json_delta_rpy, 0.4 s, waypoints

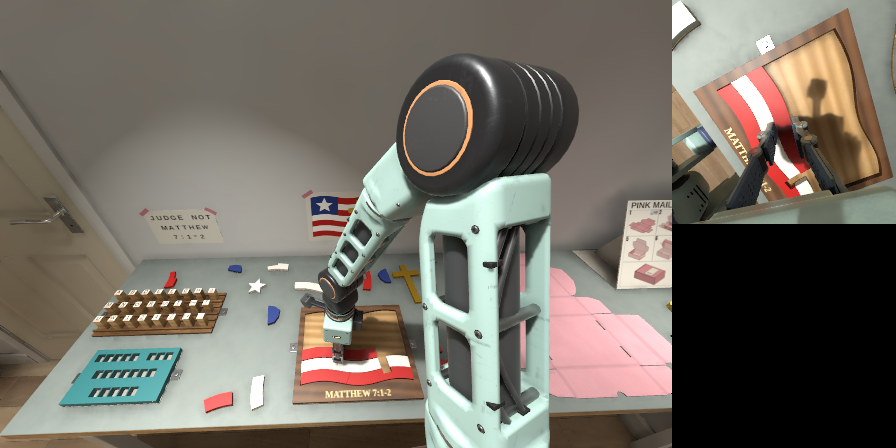R 324 127 840, 0 0 -100, 99 -15 0, 26. Base. Camera 7 135 1491, 80 0 -60, 0 -100 0

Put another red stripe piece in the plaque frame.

{"arm": {"position": {"x": 0.0, "y": 0.1, "z": -0.1}, "grip": 0.30}, "base": {"forward": 0.0, "left": -0.2, "turn_left": 0.0}}
